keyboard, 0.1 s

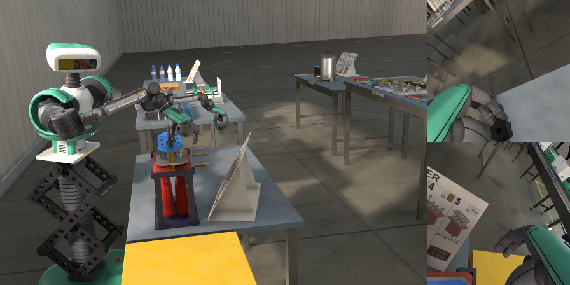R -138 451 1597, 0 100 0, 94 0 -33, 73, tips 20 0 124, 24 88 125, 6 88 125, -10 41 66, -21 39 59. L 10 644 2528, 0 100 0, -92 1 -39, 24, tips 15 -26 124, 23 -65 125, 5 -65 125, -10 -43 56, -22 -41 51. Base. Camera 799, -2 28 96, 100 5 0

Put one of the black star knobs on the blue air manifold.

R> a6 s7 x8 thumb -1 1 -1 L> x15
